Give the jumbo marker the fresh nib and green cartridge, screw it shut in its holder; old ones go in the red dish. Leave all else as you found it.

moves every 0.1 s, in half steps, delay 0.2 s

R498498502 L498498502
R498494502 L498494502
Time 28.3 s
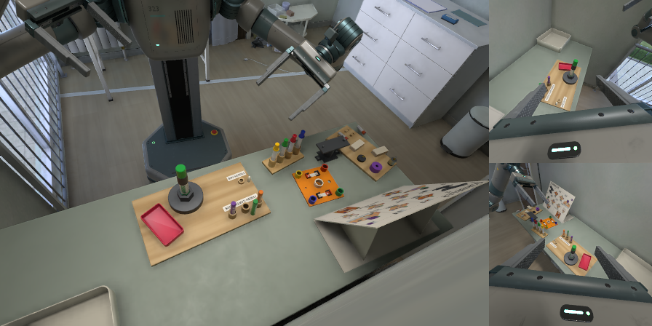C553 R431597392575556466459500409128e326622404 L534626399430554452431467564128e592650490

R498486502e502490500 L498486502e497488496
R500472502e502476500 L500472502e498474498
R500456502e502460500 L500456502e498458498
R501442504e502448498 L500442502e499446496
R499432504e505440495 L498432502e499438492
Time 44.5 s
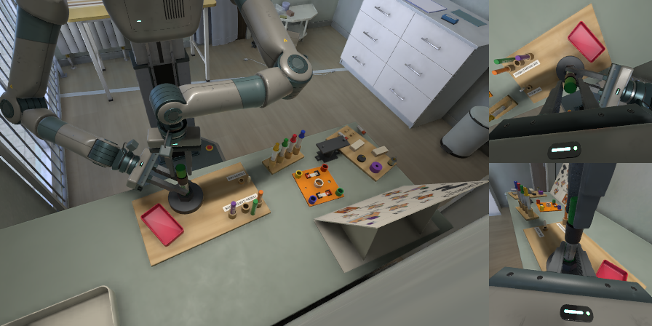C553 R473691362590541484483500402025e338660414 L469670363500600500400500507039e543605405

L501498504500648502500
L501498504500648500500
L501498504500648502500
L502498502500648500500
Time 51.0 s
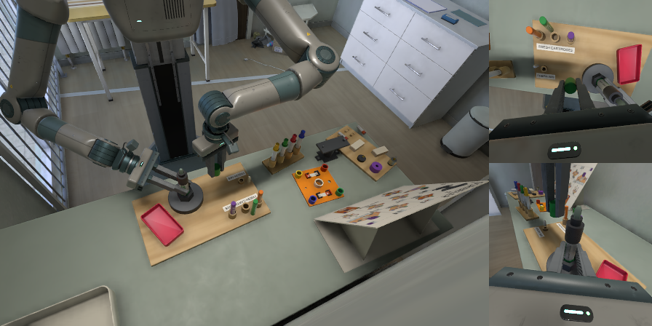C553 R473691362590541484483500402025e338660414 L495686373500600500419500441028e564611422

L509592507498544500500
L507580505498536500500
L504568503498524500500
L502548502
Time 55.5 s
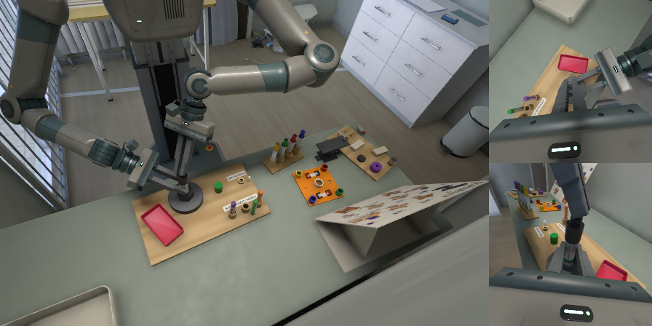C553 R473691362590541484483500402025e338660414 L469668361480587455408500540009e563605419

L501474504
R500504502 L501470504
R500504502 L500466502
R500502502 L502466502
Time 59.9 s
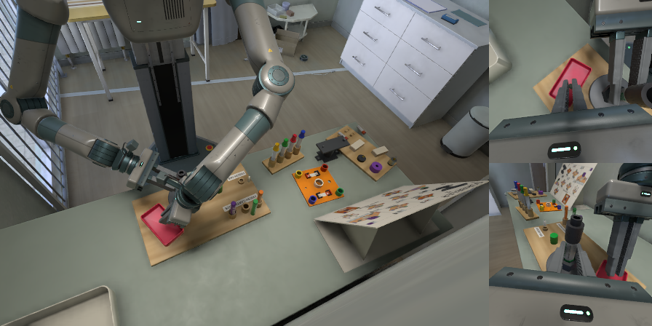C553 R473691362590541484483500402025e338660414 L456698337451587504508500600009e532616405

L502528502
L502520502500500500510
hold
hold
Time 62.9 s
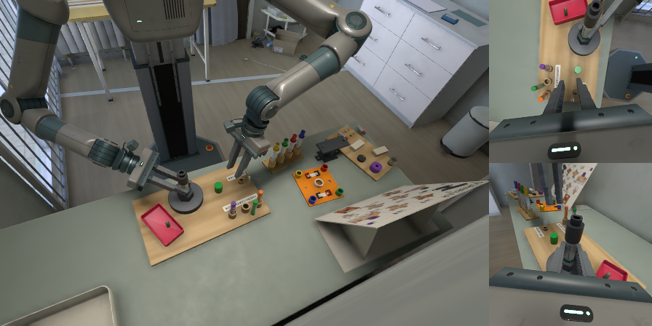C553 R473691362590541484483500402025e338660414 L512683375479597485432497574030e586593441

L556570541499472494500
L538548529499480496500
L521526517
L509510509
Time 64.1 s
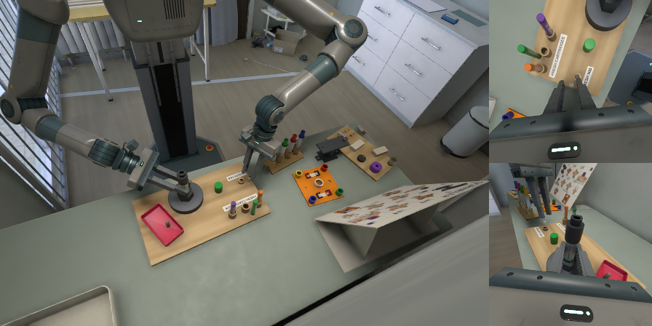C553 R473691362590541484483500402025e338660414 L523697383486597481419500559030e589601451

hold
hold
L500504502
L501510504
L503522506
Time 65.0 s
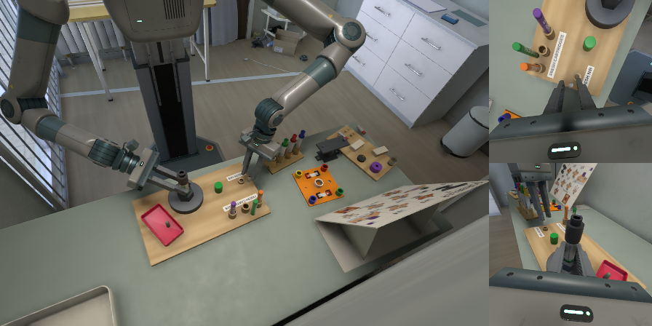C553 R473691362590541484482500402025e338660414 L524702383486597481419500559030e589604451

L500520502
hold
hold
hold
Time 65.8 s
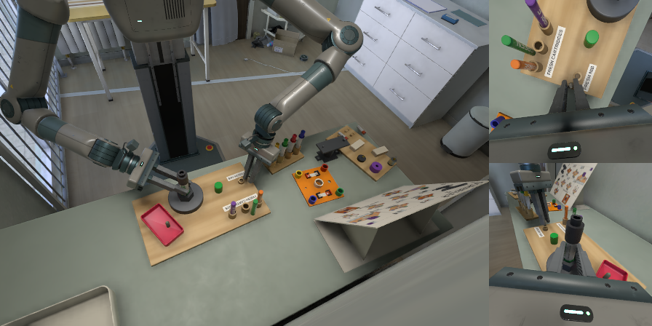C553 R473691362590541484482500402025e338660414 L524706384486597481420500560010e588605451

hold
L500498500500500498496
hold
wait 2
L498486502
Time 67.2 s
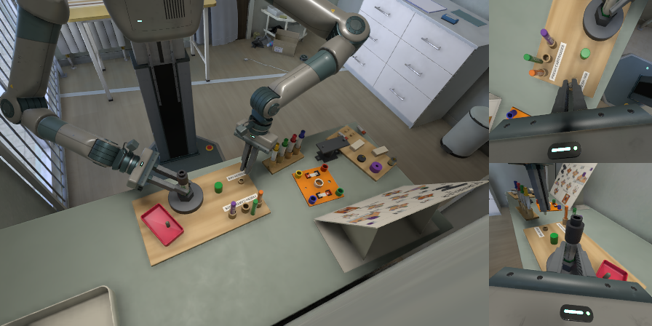C553 R473691362590541484482500402025e338660414 L517684381487597480417501556010e589596446

L443372479502490500500
L437382478500490500500
L428398473500490500500e458446429
L411428468500490500500e442464417
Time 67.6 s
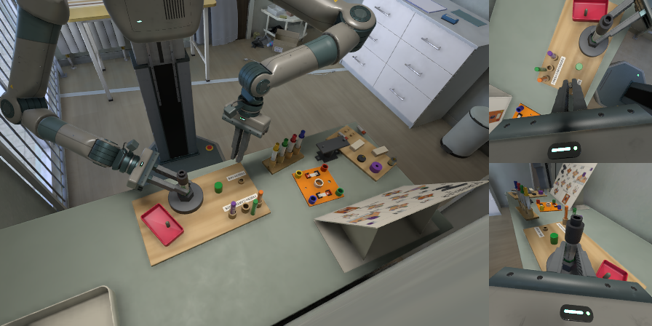C553 R473691362590541484483500402025e338660414 L507662377489597480414500550010e585586438

L394456460500490500500e425482405
L381488455500490500500e410500399
L377506452498490500500
L377520452498490500500
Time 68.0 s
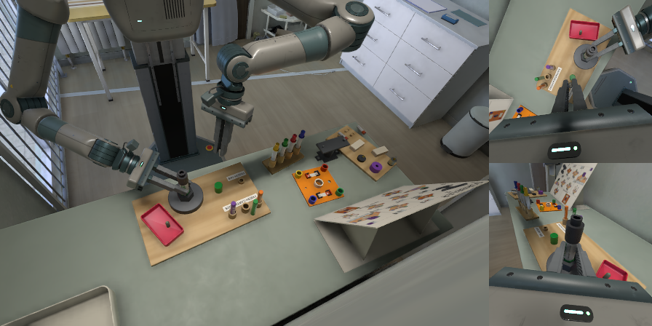C553 R473691362590541484482500402025e338660414 L490655370490597480411500545010e575582423

L383528457498490502500
L404532464498492502500
L428534475498494500500
L458528487
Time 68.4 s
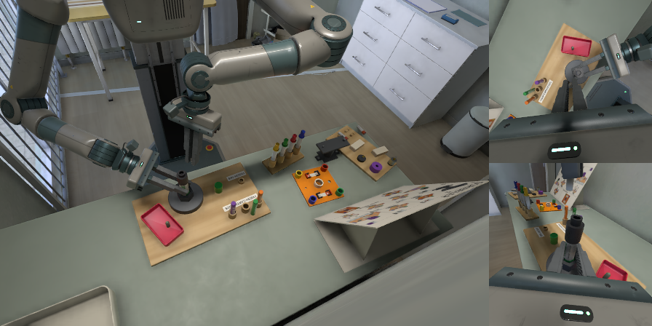C553 R473691362590541484483500402025e338661414 L472660363491597479409500541010e558586410

L481520494
hold
L500504502
hold
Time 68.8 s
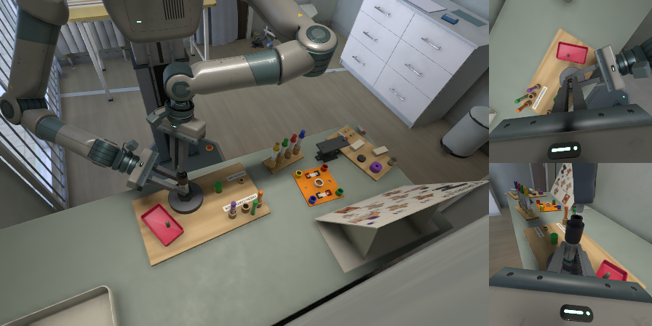C553 R473691362590541484483500402025e338661414 L468663361491597478408501540010e553589407

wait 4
L503498504
hold
L504498503
L503498504
hold
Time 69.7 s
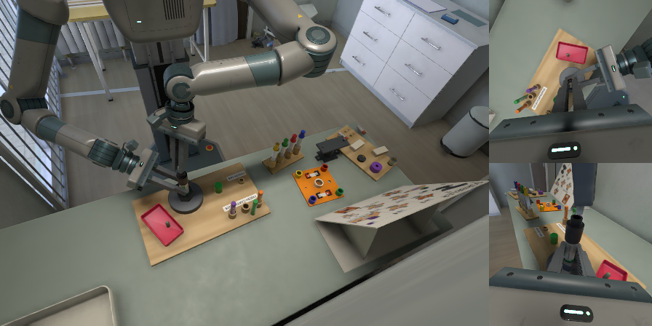C553 R473691362590541484483500402025e338661414 L468664361491597478408500540010e553589407

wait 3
L501500504
L501502504
L501506504
L501508504
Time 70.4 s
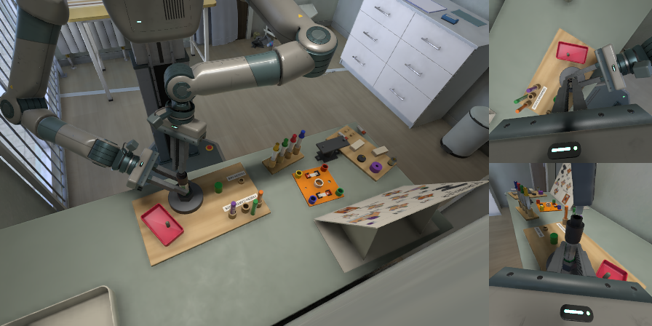C553 R473691362590541484483500402025e338661414 L469664361491597478408500540010e553589407

L501508504
L500510502
L502510502
L502512502
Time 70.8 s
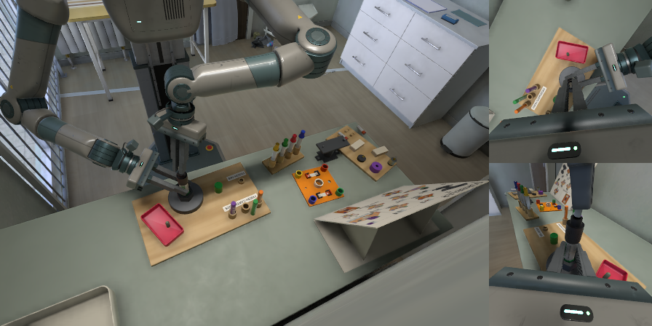C553 R473691362590541484483500402025e338661414 L469665362491597478408500540010e553591407

L503512504
L503518504
L502520502
L500518502
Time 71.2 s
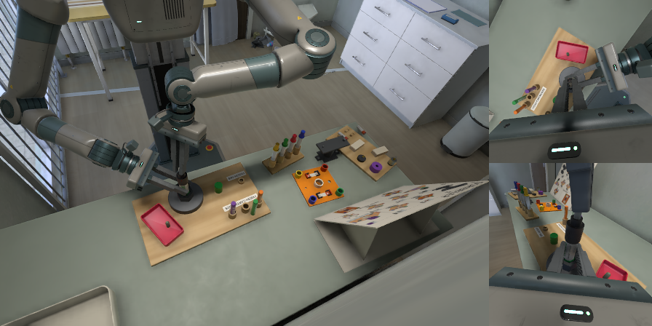C553 R473691362590541484482500402025e338661414 L469666362491597478408501540010e553592407

L500516502
L500516502
hold
L502512502
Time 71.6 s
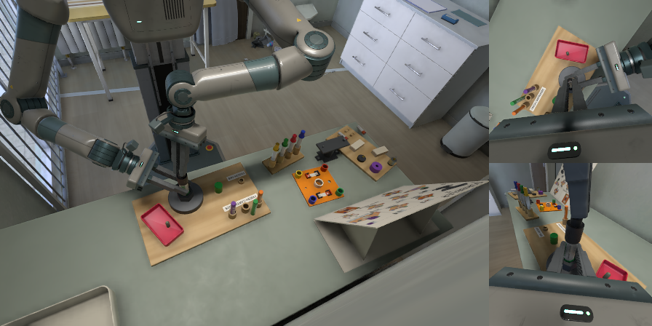C553 R473691362590541484482501402025e338661414 L469668362491597478408500540010e553593407

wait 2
L502510502
L500506502
L500502502
L501498504
L501496504e502492500
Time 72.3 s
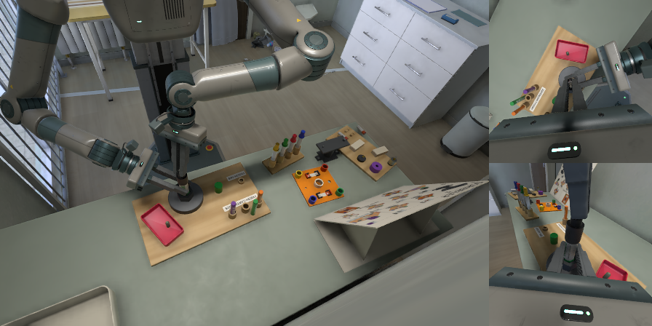C553 R473691362590541484482501402025e338661414 L469668362491597478408500540010e553593407

L501494504
hold
hold
hold
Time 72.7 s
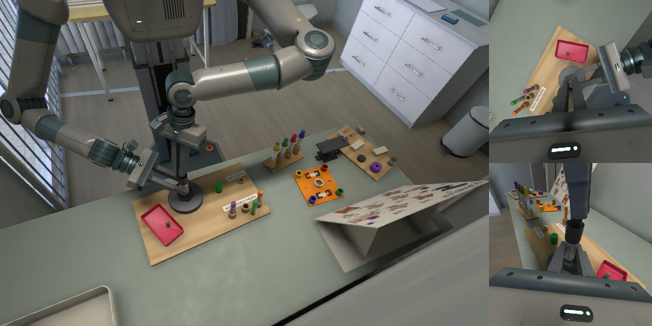C553 R473691362590540484483500402025e338660414 L469668362491597478408501540010e553592407

L500496502500500502538
hold
hold
hold
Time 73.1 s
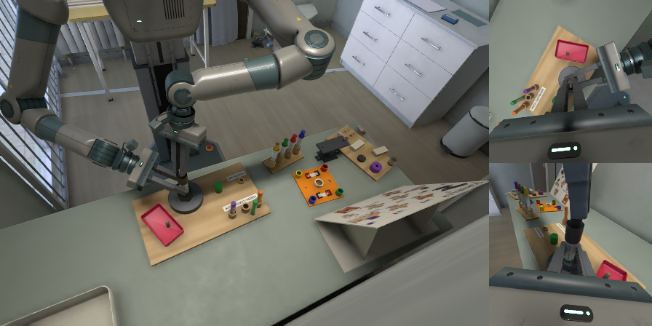C553 R473691362590541484483500402025e338660414 L468668362491597478408500540048e553591407

L503498504500502498500
L503498504501512496500
L501498504501530492500
L501498504504558485500
L501498504506586481500
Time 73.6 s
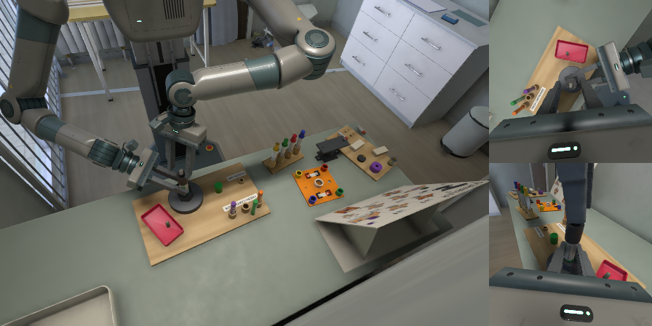C553 R473691362590541484483500402025e338660414 L469668362491597480411501545048e553591407

L503498506507608477500
L503498506509622477500
L503498506509628479500
L503498506511630480500
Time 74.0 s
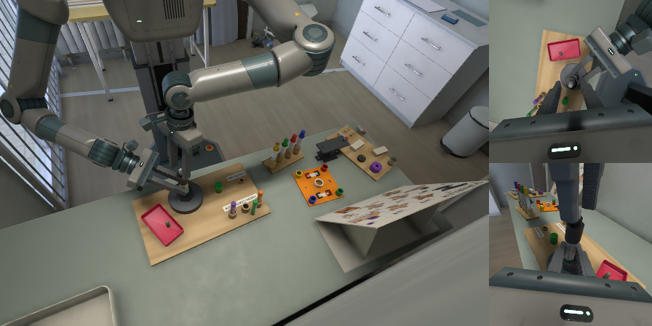C553 R473691362590541484483500402025e338660414 L469668362494599487446508584048e550585404

L503498506512630484500
L503500508512630486500
L503504506509632491500
L503510506507634493500e478490489
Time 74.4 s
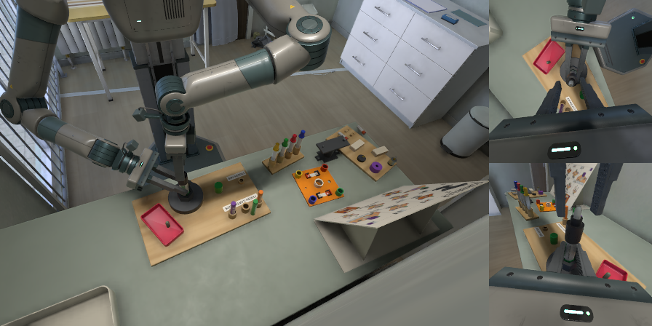C553 R473691362590541484483500402025e338660414 L469668363497600496507505600048e545580401

L503516504503636496500e485492492
L502520502502636498500
L502522502500636500500
L500524502500636500500
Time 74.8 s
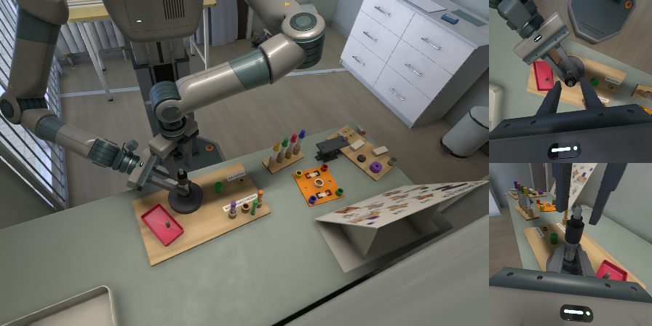C553 R473691362590541484483500402025e338661414 L469670363500600500579499562048e542579399

L501524504500636500500
L501526504500636500500
L500524502500634500500
L500524502500628500500
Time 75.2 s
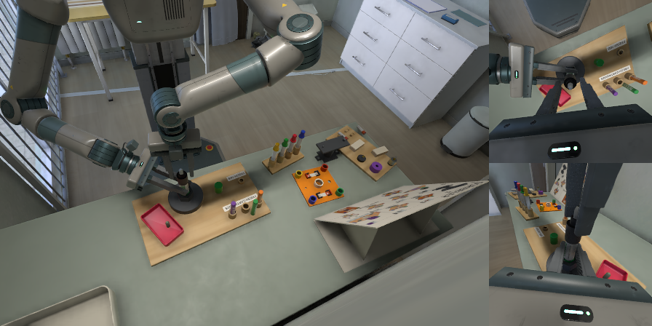C553 R473691362590541484483500402025e338661414 L469674363501600500600499501048e541580399

L500522502500608500500
L500518502498584500500
L500512502498552500500
L503508504498526500460
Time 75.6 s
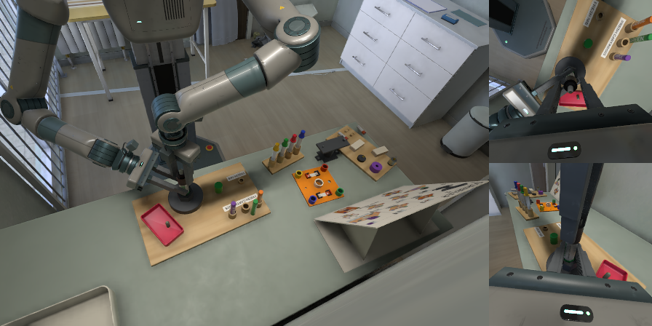C553 R473691362590541484483500402025e338661414 L469678363501600500578500438048e540582399

L503504504500510500460
L503500504500502500461
hold
hold
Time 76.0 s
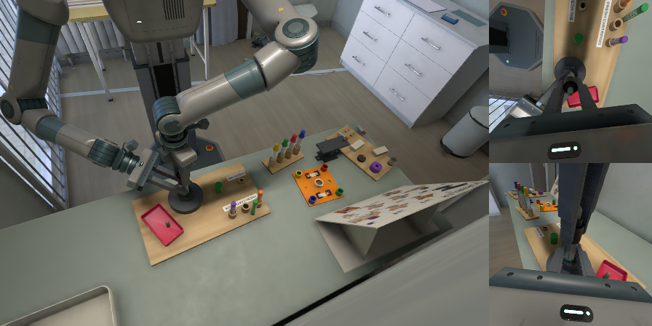C553 R473691362590541484482500402025e338661414 L469679363500600500567499425032e540582399

hold
L503500504500456500500
L503500504500412500500e498508500
L502500502500374500500
L500500502500360500500
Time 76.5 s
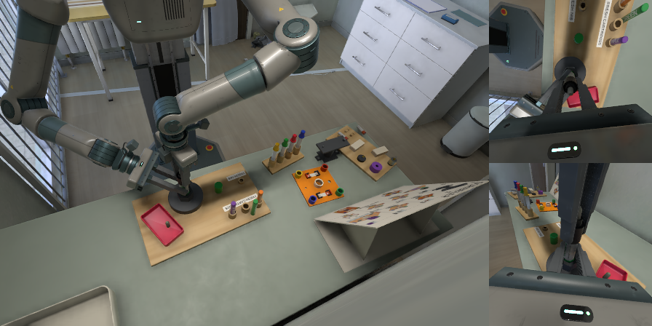C553 R473691362590541485483500401025e338660413 L469679363500600499573499432032e540582399

L501500504500356500500
L501500504500356500500
L501500504500356500500e500516502
L501500504500356500500
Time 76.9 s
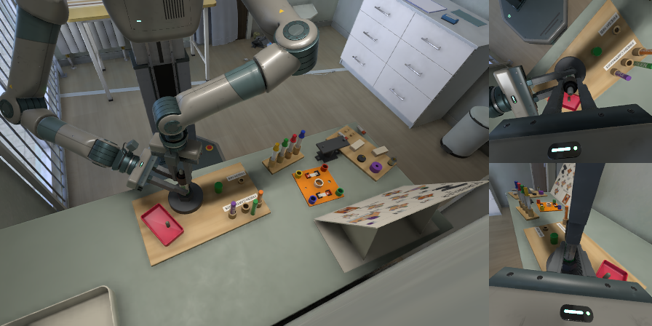C553 R473691362590541484483500402025e338660414 L469679363501600500600499500032e541584399

L501500504500356500500
L500500502500356500500
L500500502500356500500
L500500502500356502500
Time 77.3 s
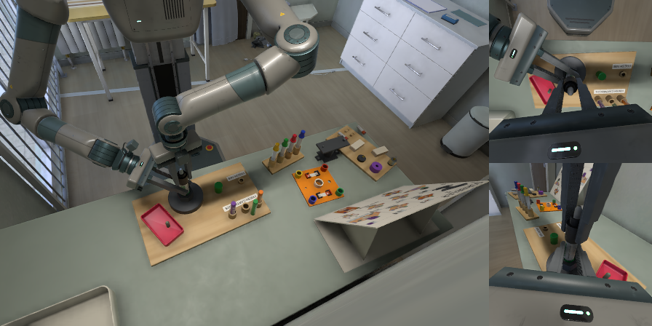C553 R473691362590540484483500402025e338660414 L469679363501600500570499571032e541587400

L500500502498356500500
L500500502498356500500
L500500502498356500500
L500500502498354500500e503520506
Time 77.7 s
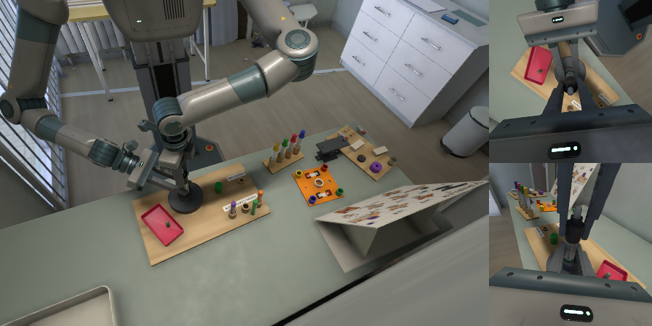C553 R473691362590541484483500402025e338660414 L469679363500600501499499600032e542590401

L500500502498354500500
L500500502498356500500
L500500502500356500500
L500500502500356500500
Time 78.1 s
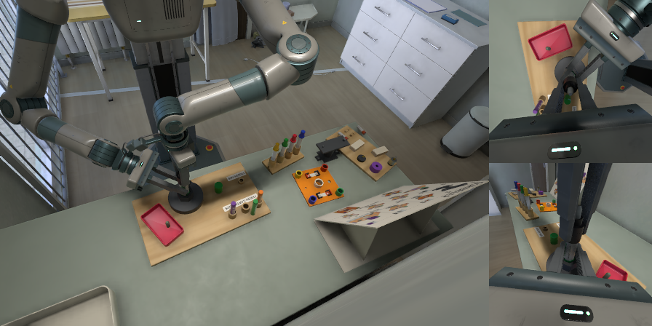C553 R473691362590540484483500402025e338660414 L469679363500600501428499569032e543593402

L500498502498356500500
L500498502498356500500
L500498502498356500500
L500498502500356500500
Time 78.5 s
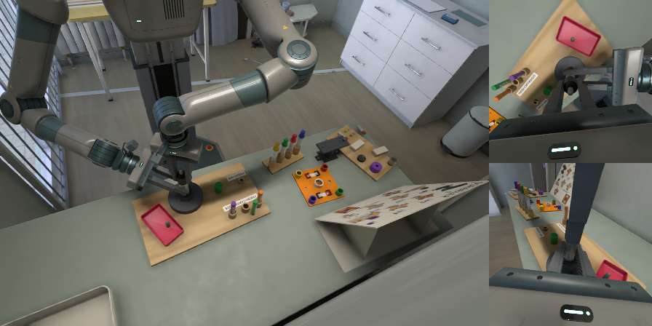C553 R473691362590540484483500402025e338660414 L469679363500600500400500498032e543598403

L500498502500356500500e497528506
L502498502500358500500
L502498502500358500500
L502498502500364500500
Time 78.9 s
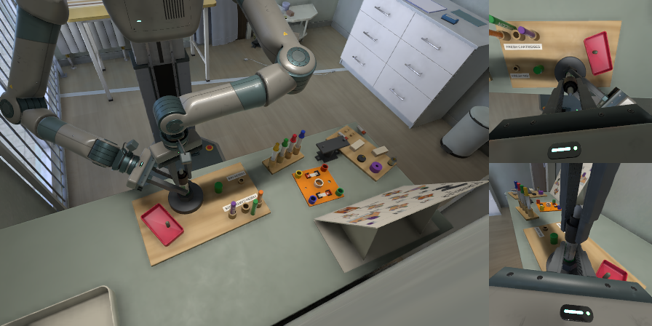C553 R473691362590541484483500402025e338660414 L469679363500600500432500427032e543603405

L502498502500400500500
hold
hold
hold
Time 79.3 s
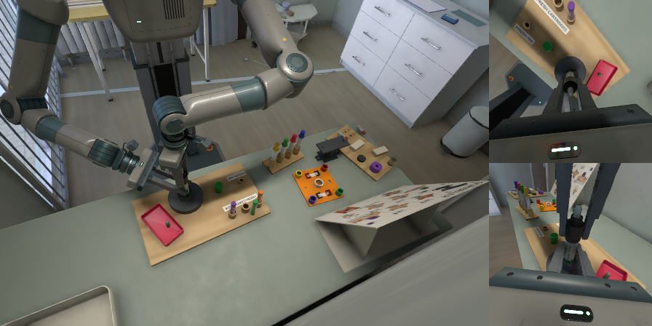C553 R473691362590541484483500402025e338661414 L469679363500600500493500400032e543607406

hold
hold
L500500502500500500511
hold
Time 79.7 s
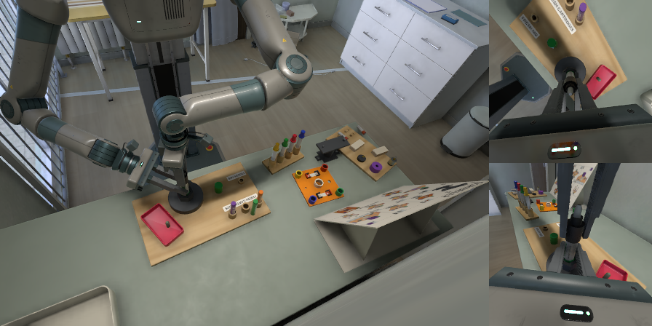C553 R473691362590541484483500402025e338661414 L469679363500600500498500400032e543607406

hold
L501498504
L501498504498524500500
L501498504498566500500
L500498502500608500500
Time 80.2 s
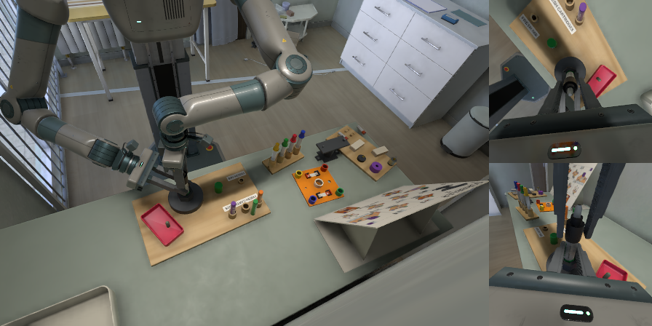C553 R473691362590541484483500402025e338660414 L469679363500600500498500400043e543607406

L500498502500632500500
L502496502500642500500
L501498504500644500500
L502496502498646500500e503460490
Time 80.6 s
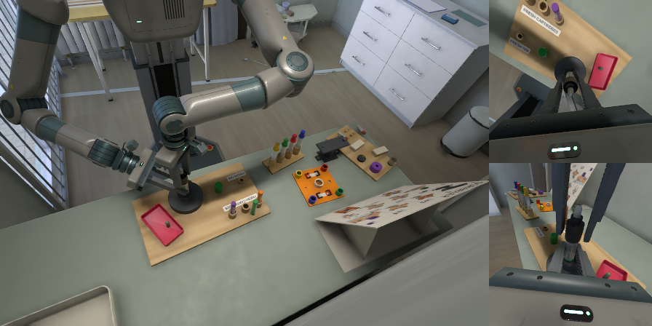C553 R473691362590541484483500402025e338660414 L469679363500600500445500416043e543603405

L500498502500646500500
L500498502500646500500
L501498504500646500500
L501498504500646502500
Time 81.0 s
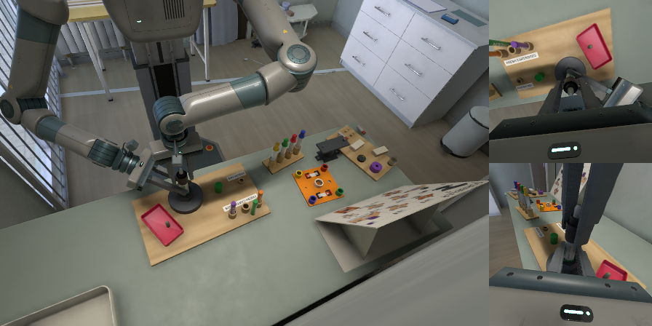C553 R473691362590541484483500402025e338660414 L469679363500600500400500492043e543597403

L503496504500646502500
L500498502500646500500
L500498502500646500500
L500498502500646500500
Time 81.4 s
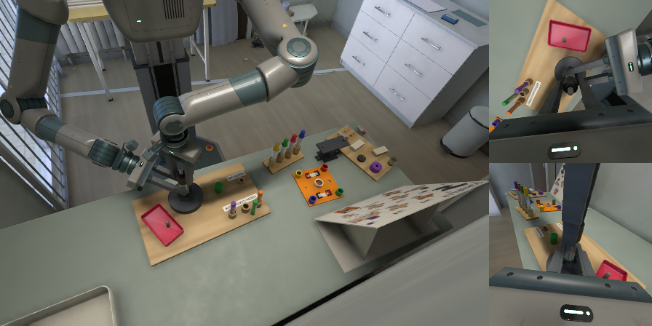C553 R473691362590541484483500402025e338660414 L469679363499600500419499559043e543593402

L500498502500646500500
L503498504500646500500
L503498504500646500500
L503498504500646502500
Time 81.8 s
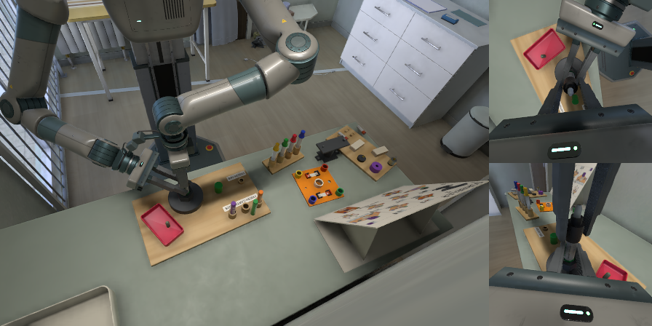C553 R473691362590541484483500402025e338660414 L469679363500600500487500599043e542590401

L502498502500646500500
L502498502500644500500
L500498502500644500500
L501498504500622500500e491482493
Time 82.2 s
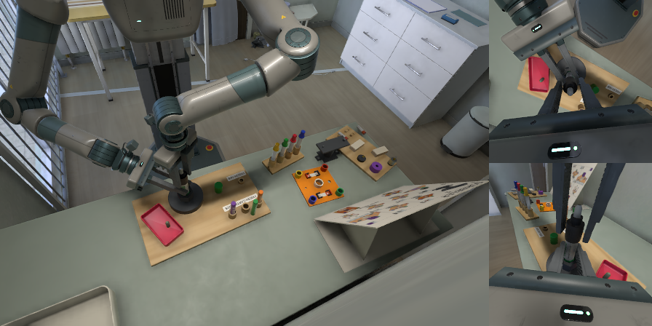C553 R473691362590541484483500402025e338660414 L469679363500600500563500578043e541587400

L501498504500580500500
hold
hold
L500498502500502500460
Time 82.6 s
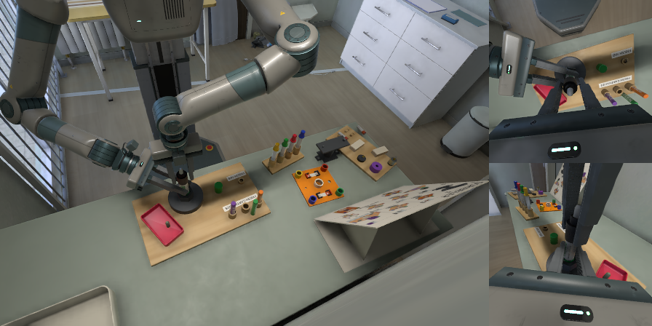C553 R473691362590541484483500402025e338660414 L469679363500600500597500525043e541584399

L500498502500500500460
L502498502500500500468
hold
L500498502500474500500
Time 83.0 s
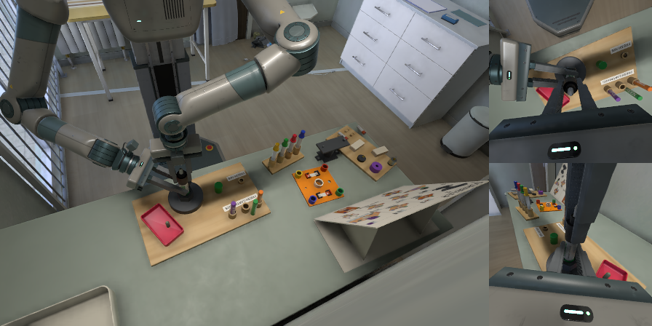C553 R473691362590541484483501402025e338660414 L469679363500600500597499524032e541584399

L500498502500430500500
L500498502500388500500
L500498502500364500500
L500498502500356500500
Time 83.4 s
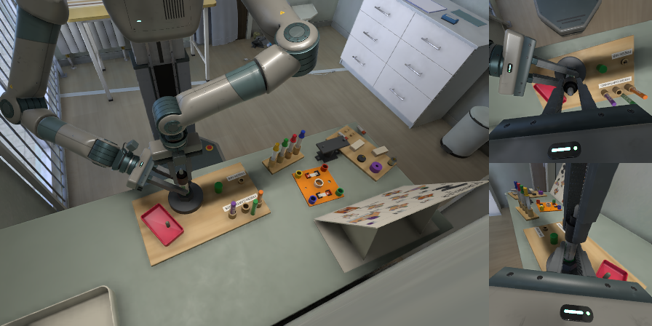C553 R473691362590541484483501402025e338660414 L469679363501600501586499550032e541585400

L501498504500352500500
L501498504500352500500
L501498504500350500500
L502498502500352500500e505518505
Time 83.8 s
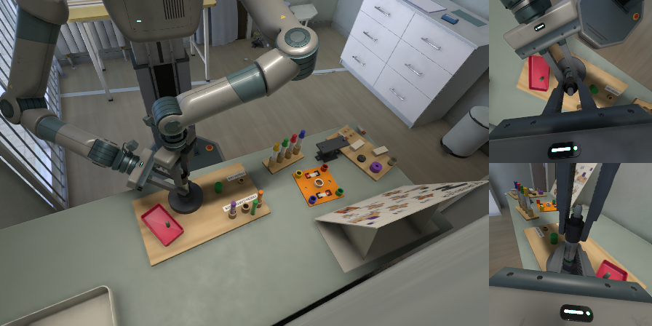C553 R473691362590541484483500402025e338660414 L469679363500600501523499597032e542589401

L502498502498350500500
L502498502498352500500
L500498502498350500500
L500498502500352500500
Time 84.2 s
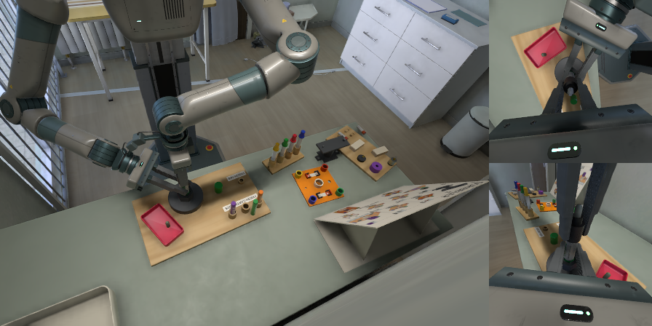C553 R473691362590541484483500402025e338660414 L469679363500600501444499583032e542592401

L500498502500350500500
L500498502500352500500
L501498504498350500500
L501498504498352500500e501526508
